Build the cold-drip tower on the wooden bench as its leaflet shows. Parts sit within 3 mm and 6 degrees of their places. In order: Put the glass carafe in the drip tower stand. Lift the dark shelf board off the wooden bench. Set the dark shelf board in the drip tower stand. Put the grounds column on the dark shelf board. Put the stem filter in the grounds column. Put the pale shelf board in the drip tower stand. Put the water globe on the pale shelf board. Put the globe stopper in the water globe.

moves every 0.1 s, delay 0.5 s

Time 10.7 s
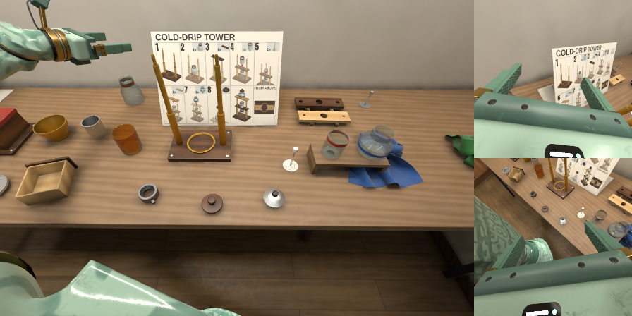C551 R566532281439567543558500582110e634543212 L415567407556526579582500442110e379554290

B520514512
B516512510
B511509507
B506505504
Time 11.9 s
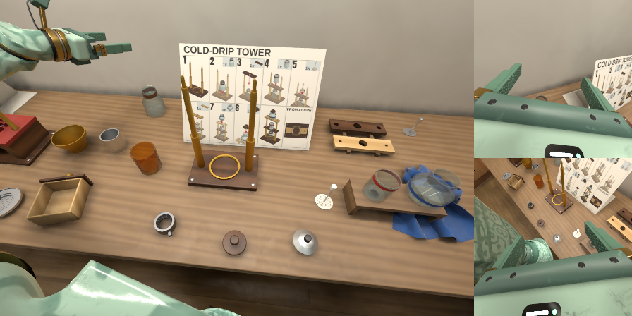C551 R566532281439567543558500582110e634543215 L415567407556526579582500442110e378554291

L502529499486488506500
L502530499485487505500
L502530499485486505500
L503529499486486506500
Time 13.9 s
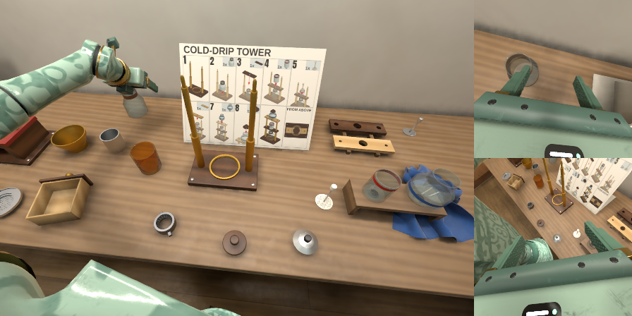C551 R566532281439567543558500582110e634543215 L420607410507576565599500489080e392560306

L479501499503500500500
L488507506502500500500
L495510510
L499507507
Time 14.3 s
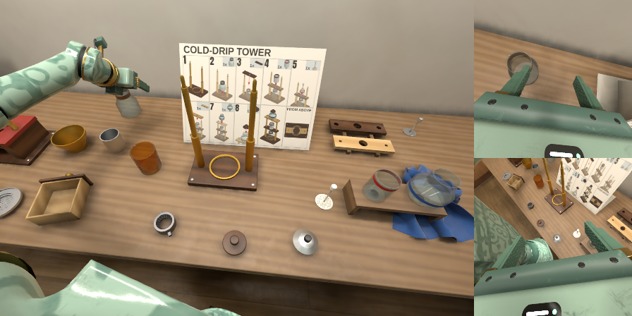C551 R566532281439567543558500582110e634543215 L413605407507573568599500490080e387558302

hold
hold
hold
L497497498499497500500
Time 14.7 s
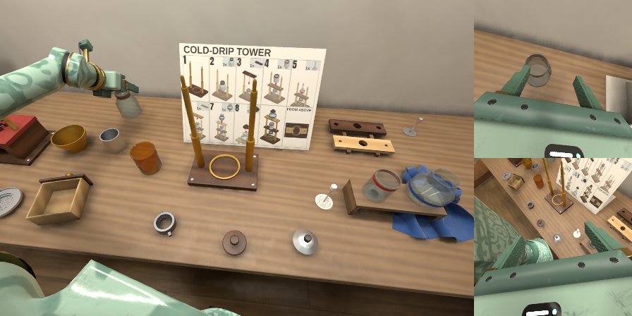C551 R566532281439567543558500582110e634543215 L405606407508570571599500490080e384557298

L494494495498493500500
L490490492497489500500
L488489491496486500500
L488493494496487500500
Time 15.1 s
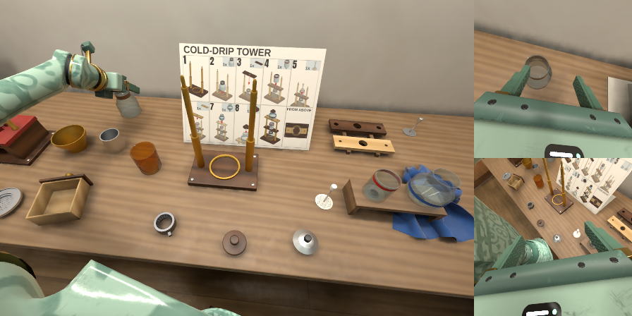C551 R566532281439567543558500582110e634543215 L405607409508570571599500490080e385558299

L490499499497489500500
L493507506498493500500
L495511510
L498508507499499501500
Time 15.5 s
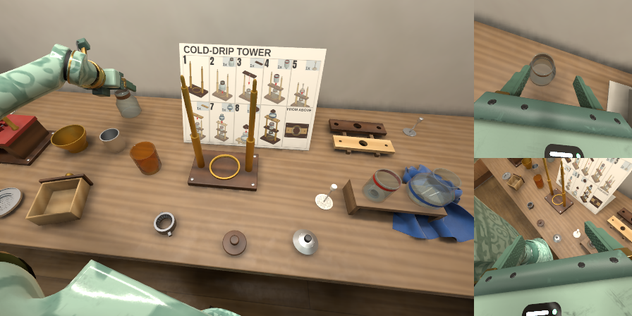C551 R566532281439567543558500582110e634543215 L402605407499572569600500501080e384557299

hold
L500499500
hold
hold
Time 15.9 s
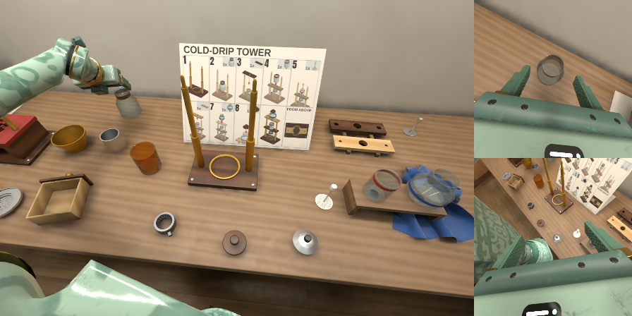C551 R566532281439567543558500582110e634543215 L398606407491575566599499515080e386557300

hold
hold
L499505505500500499500
L499512511
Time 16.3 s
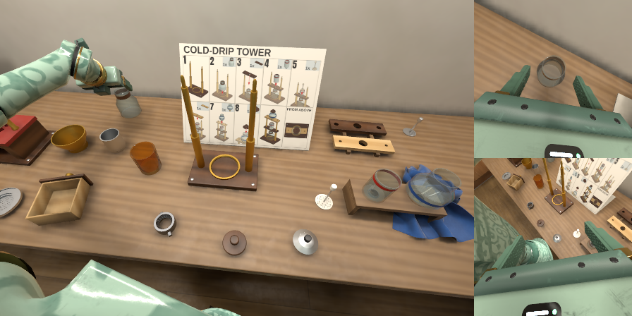C551 R566532281439567543558500582110e634543215 L398607409489575565599500515080e388558302

L500515514
L499513513
L499511512
L498509509
L499506505
hold
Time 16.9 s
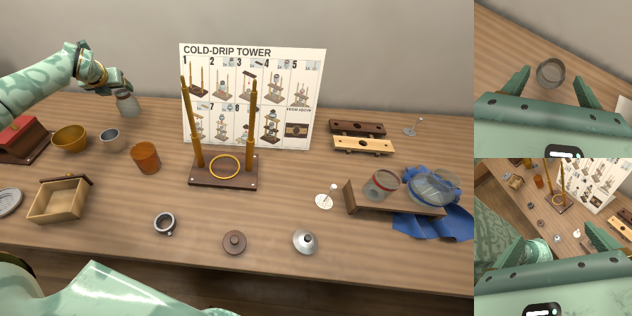C551 R566532281439567543558500582110e634543215 L398610411490576565599500515080e390560304

hold
hold
hold
L500499500500500500460
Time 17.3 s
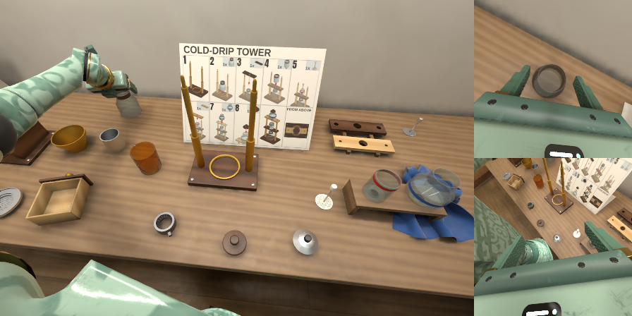C551 R566532281439567543558500582110e634543215 L397615416490576565599500515080e397563309

L500499500500500500460
L500499499501500500460
L500500499501500500460
L499500500500500500490
L499500500499500500490
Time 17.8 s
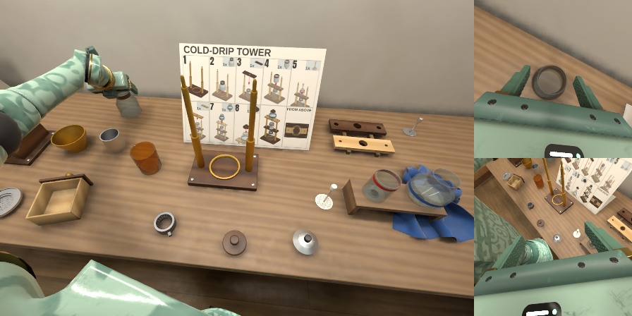C551 R566532281439567543558500582110e634543215 L397616416490575565599500515080e397563309

L500500500500500500490
hold
hold
hold
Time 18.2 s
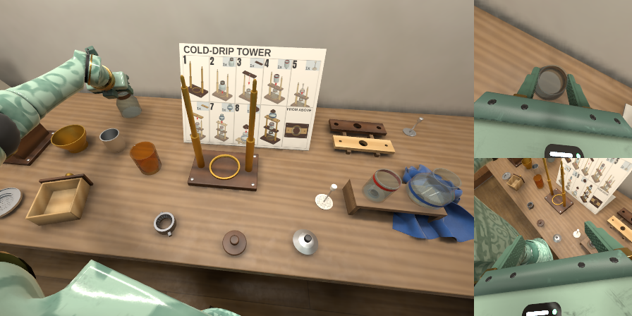C551 R566532281439567543558500582110e634543215 L397615416490575566599500515048e397563309

hold
hold
L500492499
L500483498
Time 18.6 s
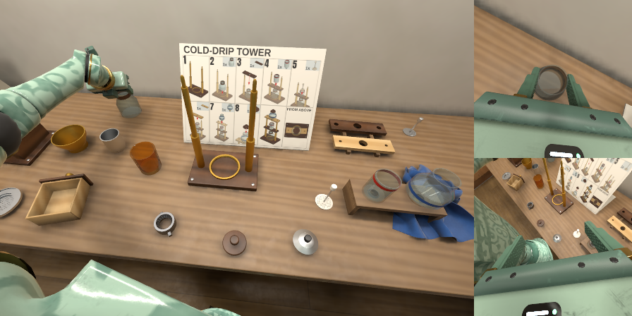C551 R566532281439567543558500582110e634543215 L397615417490575565599500516048e397563309

L501476495500501500500
L504474491500502500500
L509471482500504500500
L513468474500506500500
L515466469500507500500
L516466467499507499500
L517466467499508499500
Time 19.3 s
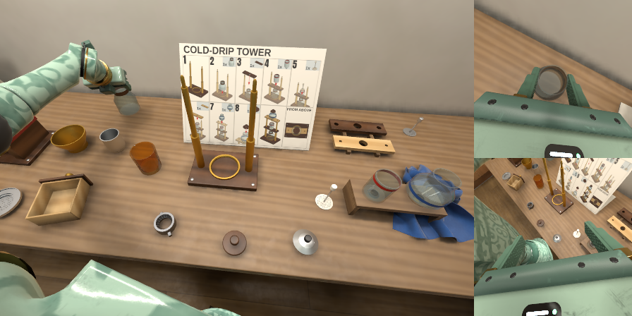C551 R566532281439567543558500582110e634543215 L397610416490575565599500515048e395561308

L517466467499508500500
L516467469500507500500
L514470472500506499500
L511478479499505499500
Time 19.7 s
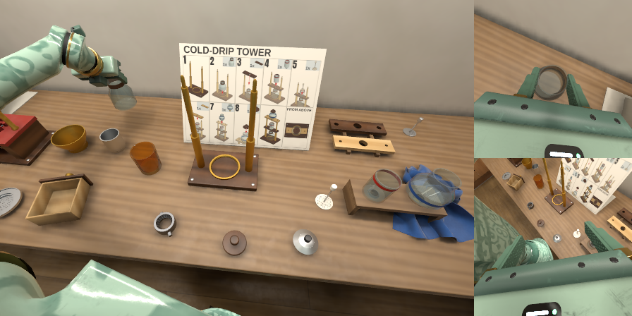C551 R566532281439567543558500582110e634543215 L402597406495575566600500508048e385554300

L507485486499504500500
L504492493
hold
hold
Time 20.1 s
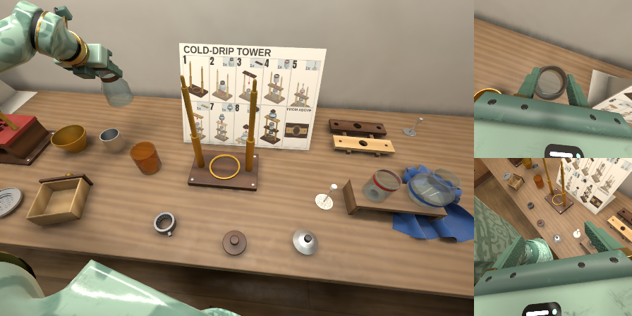C551 R566532281439567543558500582110e634543215 L409583393502575566600500497048e377546291

hold
B500498501
B500492504
B499484508
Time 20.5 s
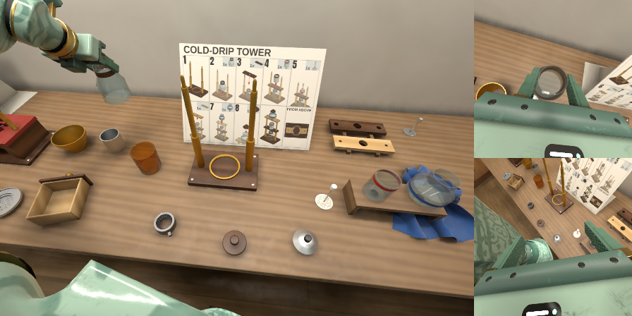C551 R566532281439567543558500582110e634543215 L412576386505576565600500492048e374543287

B498475511
B498466515
B498459519
B498454522
B497449524
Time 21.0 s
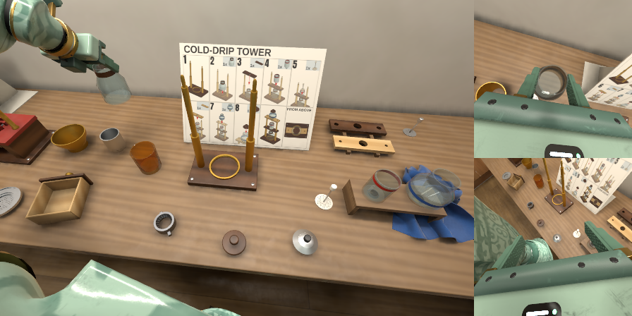C552 R566532281439567543558500582110e635543214 L413577386506576565600499492048e375543287

B497444526
B497442527
B498442527
B498443526
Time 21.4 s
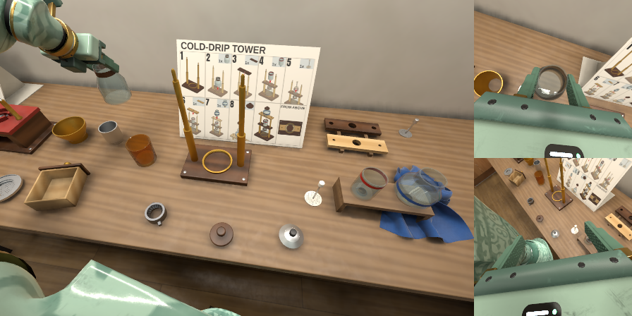C551 R566532281439567543558500582110e634543215 L412576386506576565600500492048e374543287

B497445525
B497448523
B498454521
B498460519
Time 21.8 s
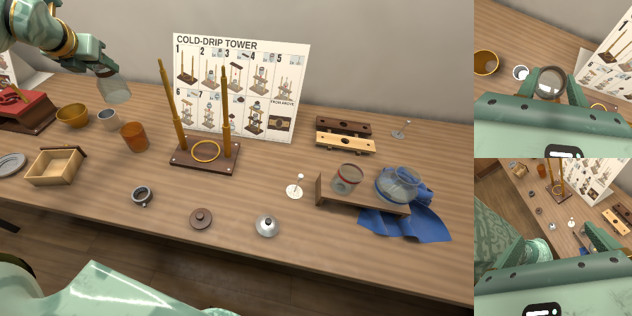C551 R566532281439567543558500582110e634543215 L412576386505576565600500492048e374543287

B498468515
B498476511
B499485507
hold
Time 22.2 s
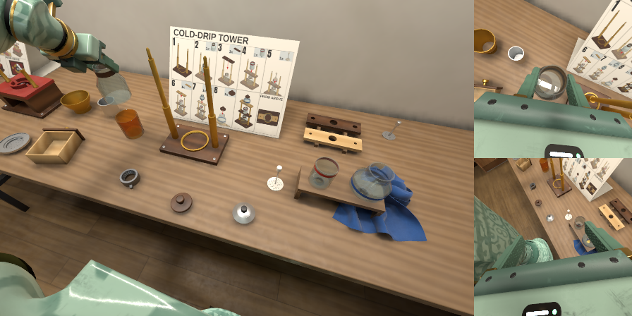C551 R566532281439567543558500582110e634543215 L412576386505576565600500492048e374543287

hold
hold
hold
hold
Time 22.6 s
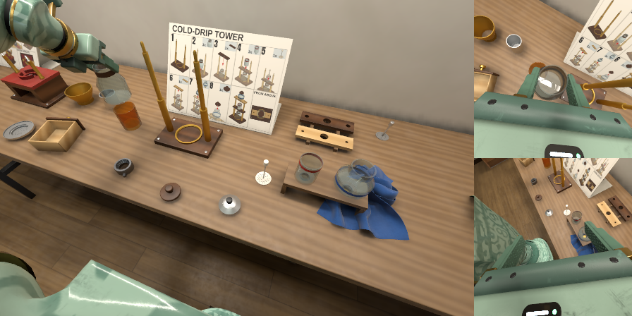C551 R566532281439567543558500582110e633543215 L412576386505576565600500492048e374543287

hold
hold
L509503494500502500500
L519508487500505500500
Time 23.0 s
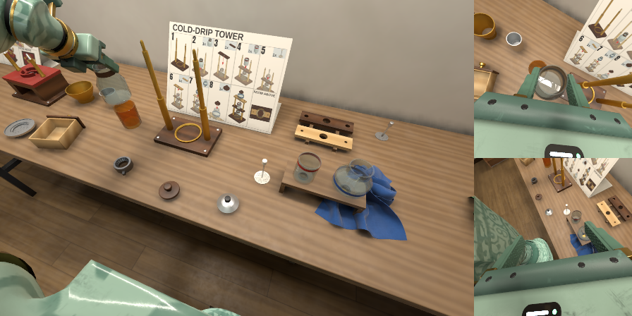C552 R566532281439567543558500582110e634543214 L412577386506576565600500492048e375543287

L530513480500507500500
L538517475500509500500
L543519474500510500500
L545521475499511500500
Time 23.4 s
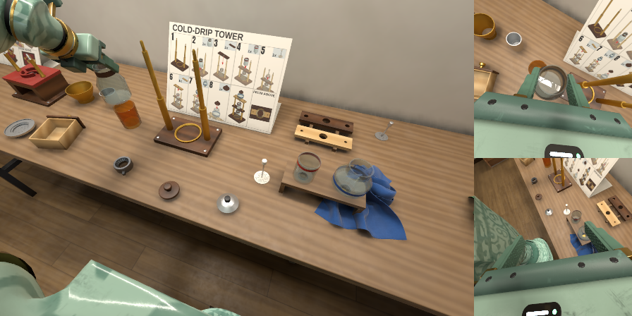C551 R566532281439567543558500582110e634543215 L412576386505576565600500492048e374543287

L546523481499512500500
L547525490500513500500
L544526505500513499500
L539526519500512499500
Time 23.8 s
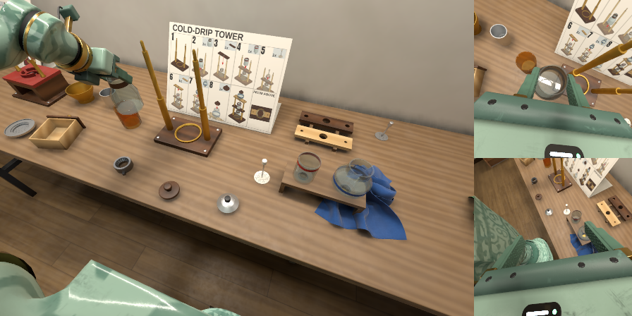C551 R566532281439567543558500582110e634543215 L424582379511575565599500483048e373543286

L532522527500510500500
L524519527500508500500
L515516519500505500500
L507514510500503500500e508505507
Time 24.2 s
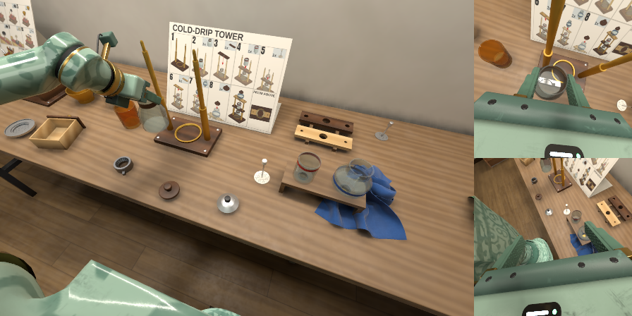C551 R566532281439567543558500582110e634543215 L444591371522576561594500466048e376548290

L501508504501501500500
hold
hold
hold
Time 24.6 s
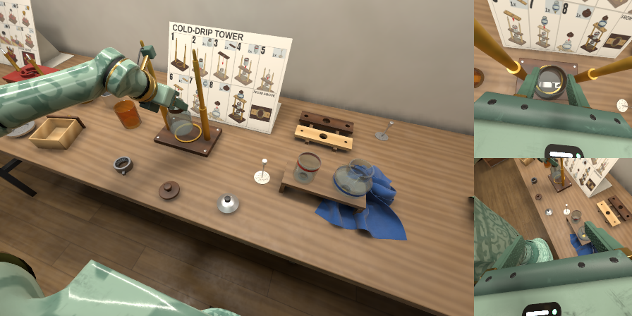C552 R566532281439567543558500582110e634543215 L458602380531576557588499452048e386558301

L500502499
L500505498501500499500
L500507498
L500507499
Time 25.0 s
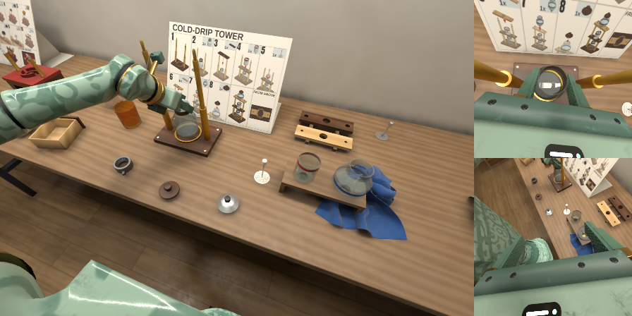C551 R566532281439567543558500582110e634543215 L460606383533576556587500450048e389560303

L500506499
L500505499
hold
L500501500
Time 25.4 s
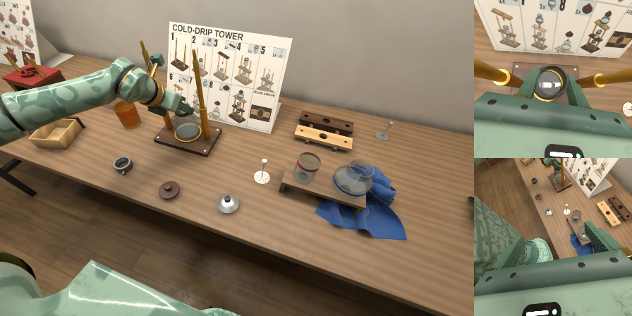C551 R566532281439567543558500582110e634543215 L460608383533575557587499450048e388560302

hold
hold
L500499499500500500524
hold
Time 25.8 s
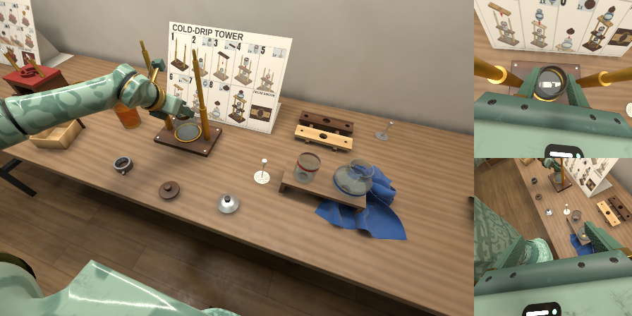C551 R566532281439567543558500582110e634543215 L460610382533575557587499450048e388561302

hold
hold
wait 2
L499498499
L496492493
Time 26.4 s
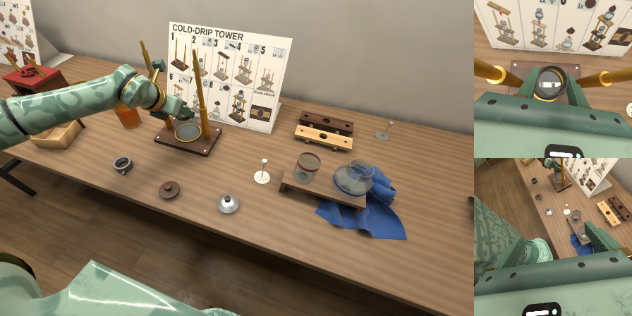C551 R566532281439567543558500582110e634543215 L460610383533575557587499450048e389562302

L493484487
L491477484499503502500
L491474484497506504500
L492474485495510506500
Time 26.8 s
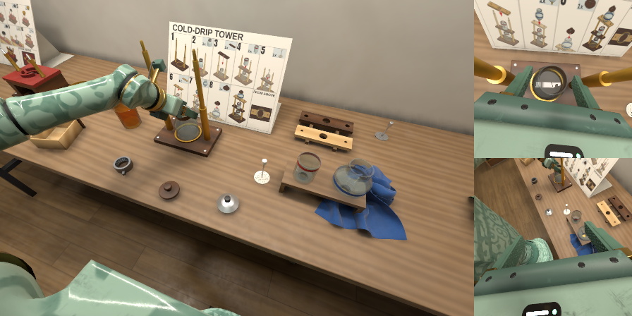C551 R566532281439567543558500582110e634543215 L460610383533575557587499450072e389562302

L493475487494513508497
L493475488493515510500
L493474487493516510500
L494473487493516510500
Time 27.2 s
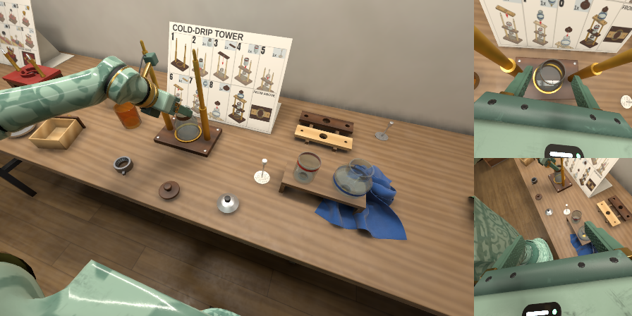C551 R566532281439567543558500582110e634543215 L457603378533576555585500448072e385558299

L493473488493515510500
L493474488493515510500
L493474488493515510500
L493475489493515510500
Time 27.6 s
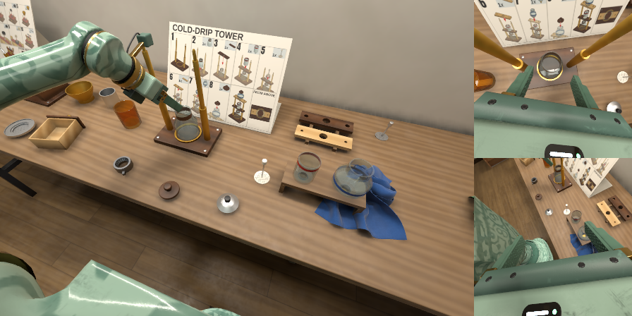C551 R566532281439567543558500582110e634543215 L454593372532585542574505433069e383552299

L493476489494514509500
L495481491495511507500
L497487494496507505500
L498493497
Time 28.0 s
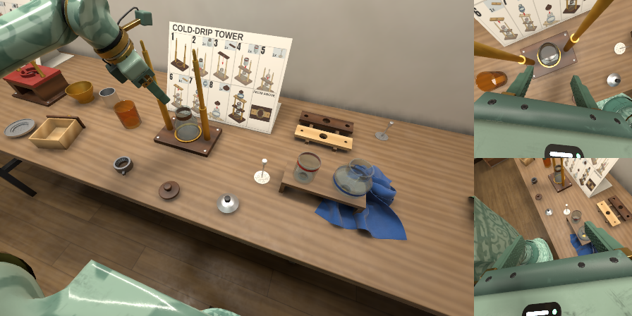C551 R566532281439567543558500582110e634543215 L450582367527592528556508418069e385547301

hold
hold
hold
hold
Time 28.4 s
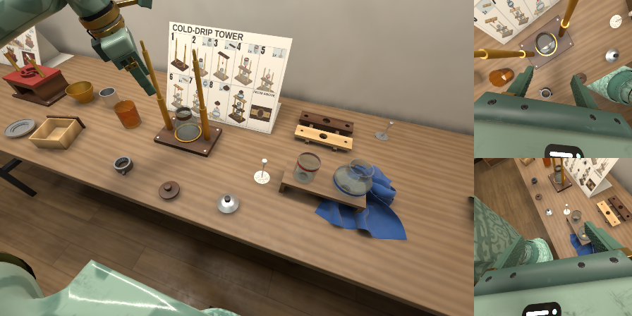C551 R566532281439567543558500582110e634543215 L448573363520597516540507409069e388542305

hold
L500500500
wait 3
B501499497
B504498490
L501500500 B509498479
B514496467
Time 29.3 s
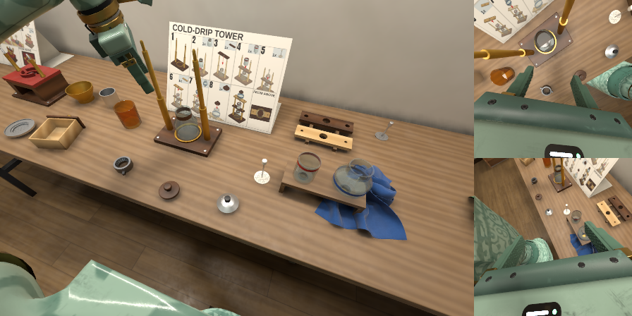C551 R566532281439567543558500582110e634543215 L448572363519597515539506408069e388541306

B518495456
B521494448
L501499499 B523492442
B525491438
B526492436
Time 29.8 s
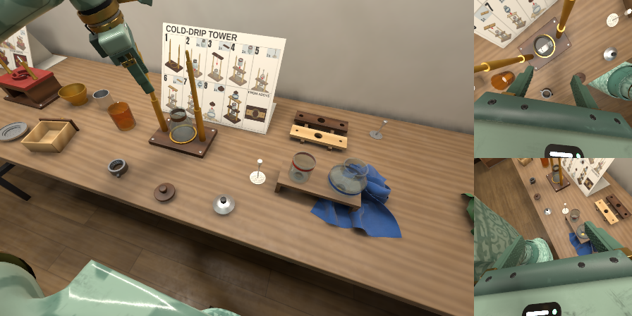C551 R566532281439567543558500582110e634543215 L448572363519597515539507408069e389541306

B526492436
B524492439
B523492443
B520493450
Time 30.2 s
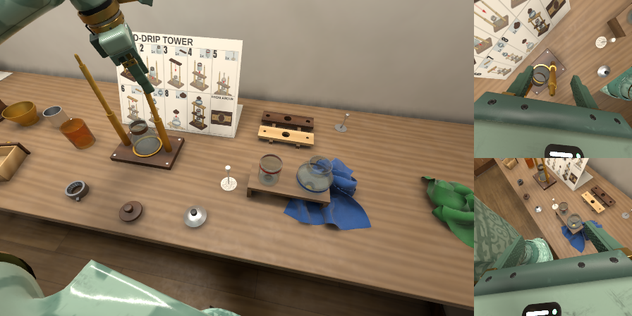C551 R566532281439567543558500582110e634543215 L448572363519597515539506408069e389541306

B517495459
B512497470
B508498481
hold
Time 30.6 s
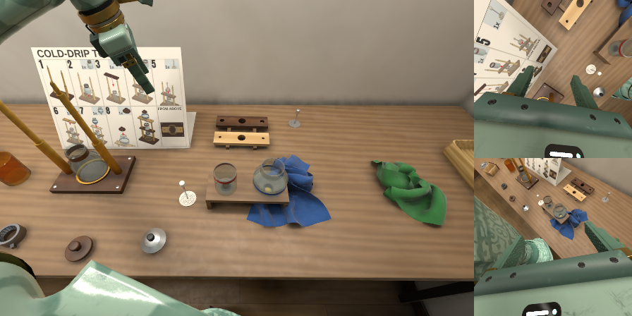C552 R566532281439567543558500582110e634543214 L448572363519597515539506408069e389541305

hold
hold
hold
hold
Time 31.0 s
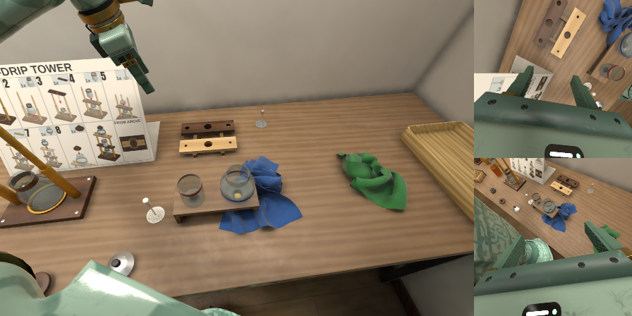C552 R566532281439567543558500582110e634543214 L448572363519597515539506408069e388541305

L500500501
L501505507499501501500
L503511515499503502500
L506519525498505503500
